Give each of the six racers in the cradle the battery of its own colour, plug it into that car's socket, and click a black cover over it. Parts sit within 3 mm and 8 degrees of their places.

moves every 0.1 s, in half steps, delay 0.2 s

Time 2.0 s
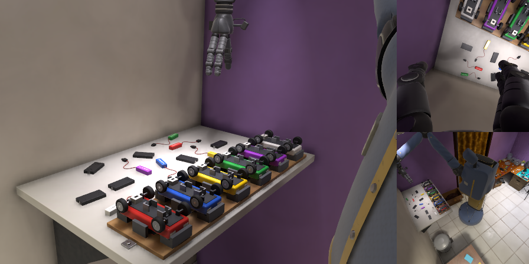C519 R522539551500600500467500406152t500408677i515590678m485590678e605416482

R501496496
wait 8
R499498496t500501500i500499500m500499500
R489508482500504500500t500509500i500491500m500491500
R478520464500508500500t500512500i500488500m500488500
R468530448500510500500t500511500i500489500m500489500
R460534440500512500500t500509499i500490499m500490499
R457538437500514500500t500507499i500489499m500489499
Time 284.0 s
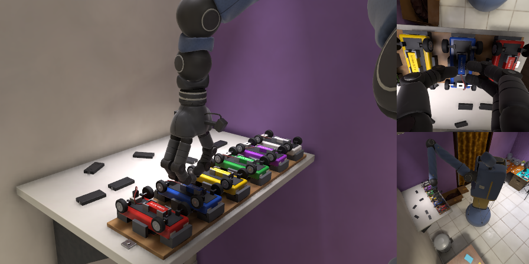C519 R499584430500600500439500421020t500476659i515519661m485519661e585435455

R396494546
R403500544
R428498530
R454496520
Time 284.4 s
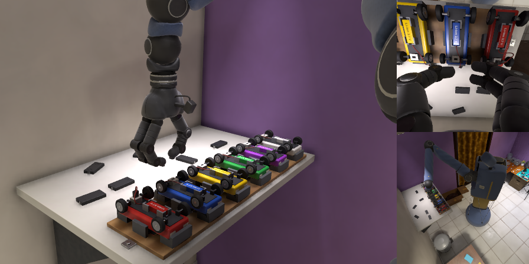C519 R477582440501600499439500421030t500473658i515525660m485525660e571439458

R477494506
R494496500
hold
hold
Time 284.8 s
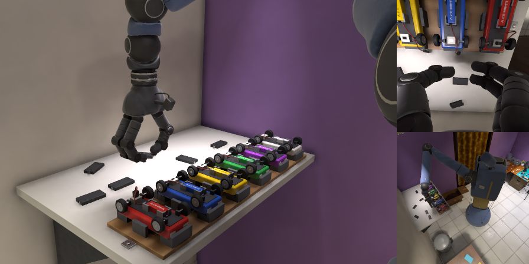C519 R472581441501600499439500421030t500473658i515525660m485525660e566441459

Ri500500501m500500501
R501498498502500501500t500493507i500508507m500508507
Rt500473519i500527518m500528518
R503496497t500455520i500550519m500550519
Rt500450511i500555510m500555510
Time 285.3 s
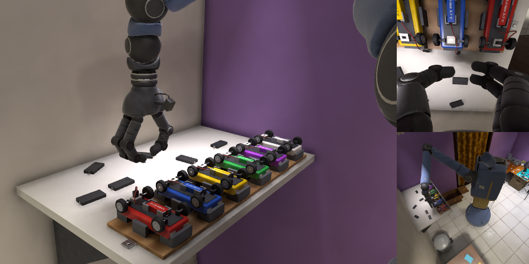C519 R472581441500600500439500421038t500469662i515529664m485529664e566441459

Rt500464502i500539501
Rt500477497i500519497m500519497
hold
hold
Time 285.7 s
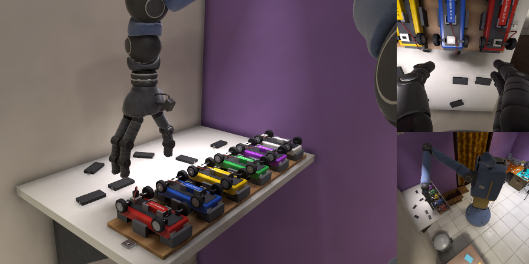C519 R472581441500600500439500421152t500413678i515588679m485588679e566441459

R502512520t500503499i500496500m500496500
R504528543t500512500i500488500m500488500
R505542560t500512500i500488500m500488500e498526514
R505544566t500511500i500489500m500489500e496526513
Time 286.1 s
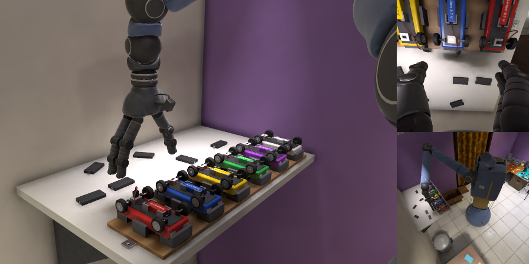C519 R473585446501600500439500421148t500414677i515585678m485585678e566443460

R505536558t500507500i500489500m500489500e495528515
R502526540t500506500i500489500m500489500e496522513
R502512520t500505500i500489500m500489500e496512507
Rt500506500i500489500m500489500
